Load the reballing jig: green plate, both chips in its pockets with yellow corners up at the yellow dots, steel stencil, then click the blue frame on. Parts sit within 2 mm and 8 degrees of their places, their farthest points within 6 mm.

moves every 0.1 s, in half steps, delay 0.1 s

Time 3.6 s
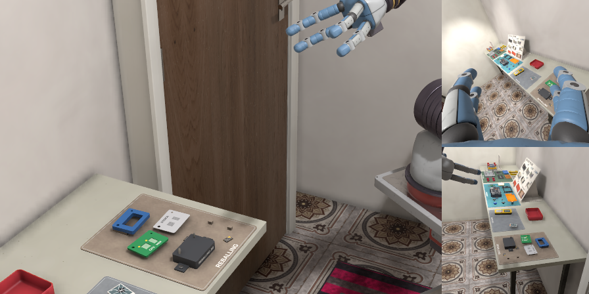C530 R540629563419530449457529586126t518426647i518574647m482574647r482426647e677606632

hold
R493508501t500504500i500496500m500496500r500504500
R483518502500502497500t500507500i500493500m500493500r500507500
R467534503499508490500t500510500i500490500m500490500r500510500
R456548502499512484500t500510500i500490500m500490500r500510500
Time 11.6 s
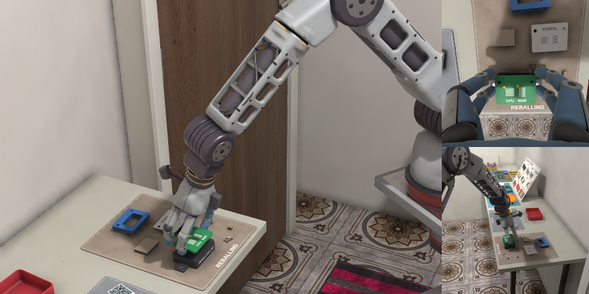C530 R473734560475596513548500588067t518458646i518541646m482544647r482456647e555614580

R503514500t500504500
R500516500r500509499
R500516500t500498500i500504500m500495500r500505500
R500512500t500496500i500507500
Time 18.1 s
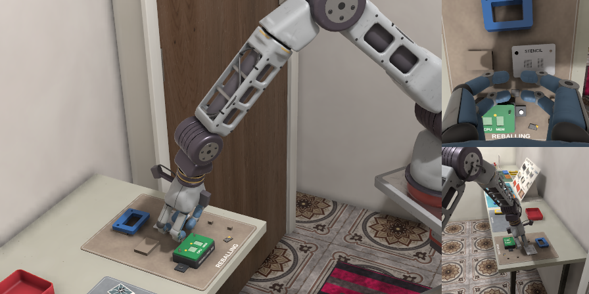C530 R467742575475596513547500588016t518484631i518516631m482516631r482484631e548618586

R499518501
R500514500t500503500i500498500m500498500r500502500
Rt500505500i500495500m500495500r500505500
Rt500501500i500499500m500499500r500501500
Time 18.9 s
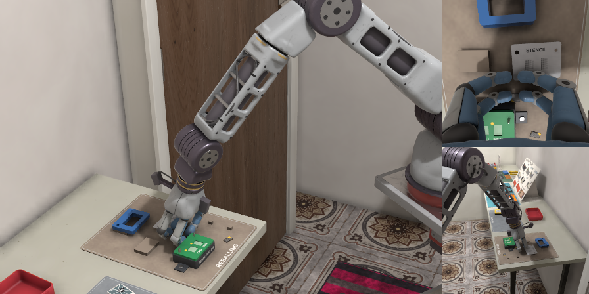C530 R467747575476596513547500588007t518488629i518511629m482513630r482486630e546620586

R500498500
R500494500
R500490500
R500490500
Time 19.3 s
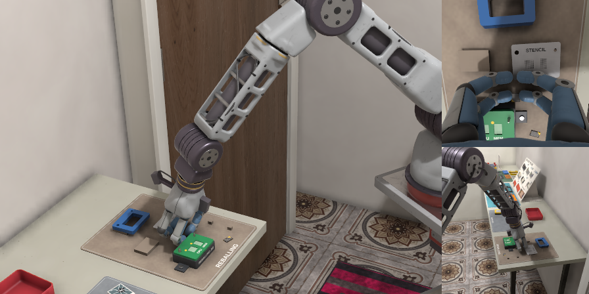C530 R467746575476596513547500588005t518489629i518510629m482513630r482487630e547620586

R500490500
R500492500
hold
hold
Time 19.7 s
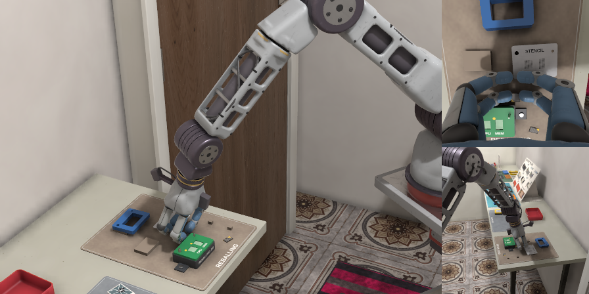C530 R467744575475596513547500588005t518489629i518510629m482513630r482487630e548619586

hold
R500490500
R500480500
R497476497499488501500
R496482493499472501500
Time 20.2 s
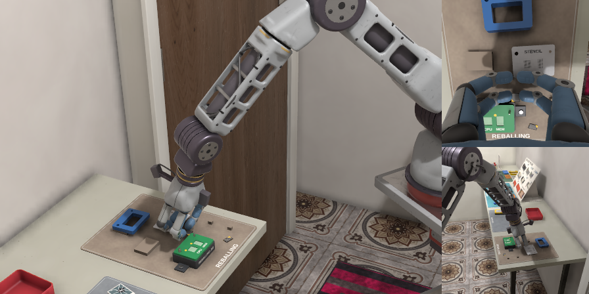C530 R467742575475596513546500589005t518489629i518510629m482513630r482487630e548618586

R498486491500462500500
R498490491500460500500
R498492491500460500500
R499492490500460500500
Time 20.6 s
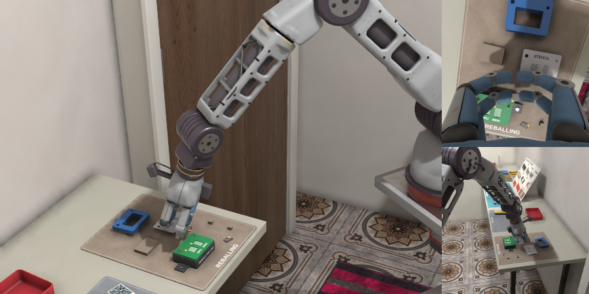C530 R466739573472596506522500598005t518489629i518510629m482513630r482487630e550615588

R499492490500460500500
R501492489500460500500
R502494490499460499500
R502494487497460500500
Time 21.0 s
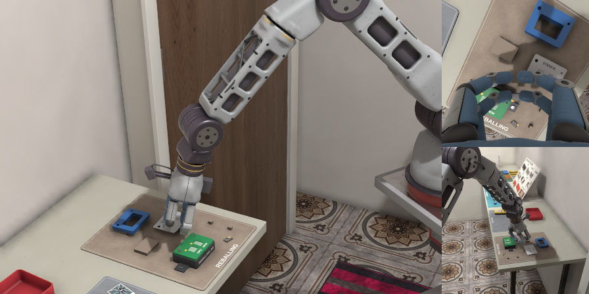C530 R466737570472596499494499600005t518489629i518510629m482513630r482487630e551614589

R501494489499458501500
R503494489500458500500
R503494489500460500500
R503494489500460500500
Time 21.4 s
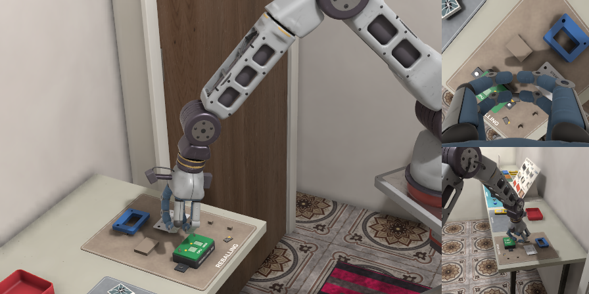C530 R467736568474596490465500594005t518489629i518510629m482513630r482487630e552613591

R505496487500460500500
R505496487500458500500
R505496487500458500500
R506496489500460500500
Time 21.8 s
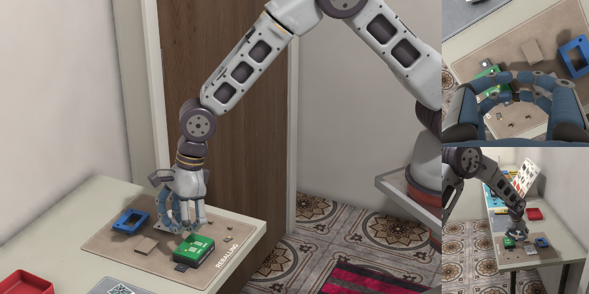C530 R468735565478596484440500580005t518489629i518510629m482513630r482487630e552613592

R506496489499460501500
R508496490499460499500
R508498490500458500500
R509498489500458500500
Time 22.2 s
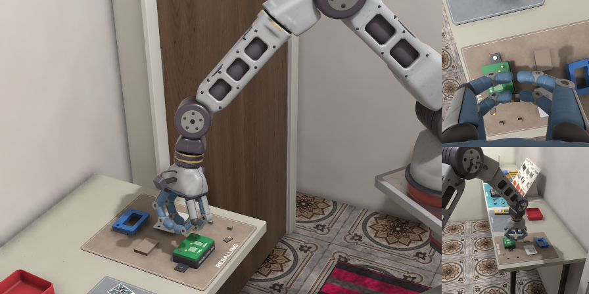C530 R469734563484596478420500560005t518489629i518510629m482513630r482487630e551614592

R509498489500460500500
R508498490499460499500
R508498490499460499500
R509498492500460500500
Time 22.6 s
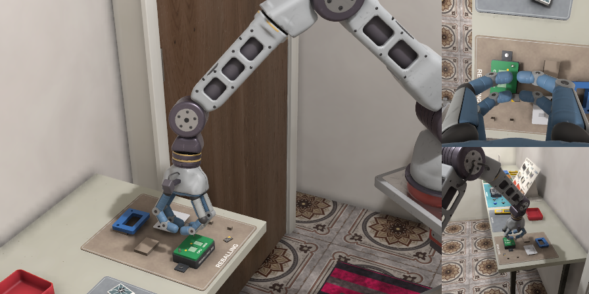C530 R471734560491596474406500534005t518489629i518510629m482513630r482487630e550615593

R509498492500460500500
R509500495499460501500
R509500495499460501500
R510500493500460500500
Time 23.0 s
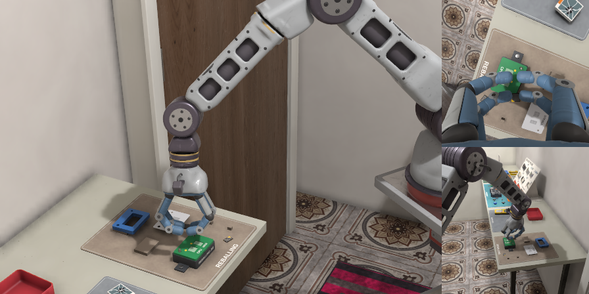C530 R473734559498596472400500506005t518489629i518510629m482513630r482487630e548616592

R509500492500460500500
R509500495500460500500
R509498498500460500500
R509498498500460500500
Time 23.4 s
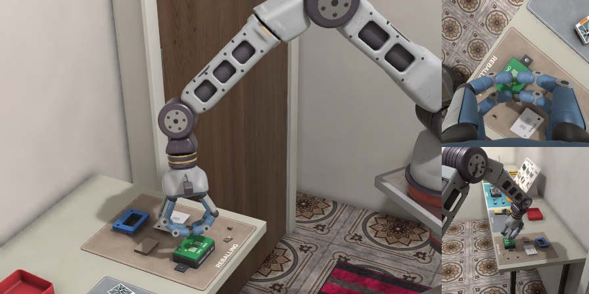C530 R476734558506596473403500478005t518489629i518510629m482513630r482487630e547618592

R510500496499460499500
R509500498499458499500
R509500498500458500500
R509500498500460500500
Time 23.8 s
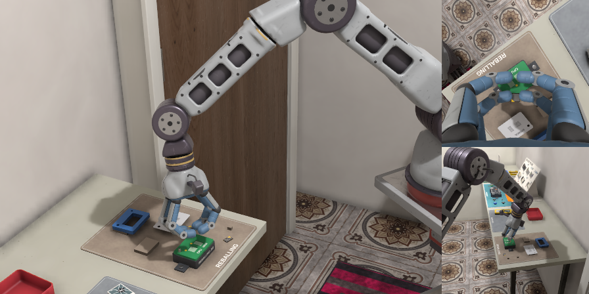C530 R478734557514596475413500450005t518489629i518510629m482513630r482487630e545620591

R509500498500460500500
R507502499500460500500
R507500499500460500500
R506502500500460500500
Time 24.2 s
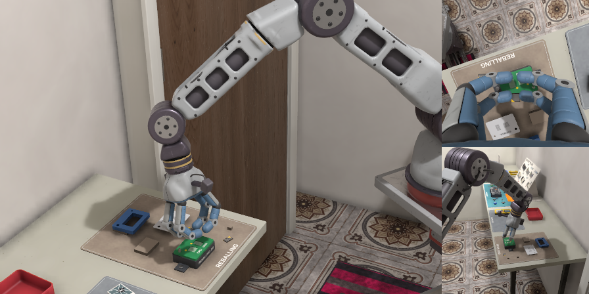C530 R479734557520596480431500428005t518489629i518510629m482513630r482487630e544622589

R506500500500460500500
R504500502500460500500
R506500500500460500500
R504502502500462500500
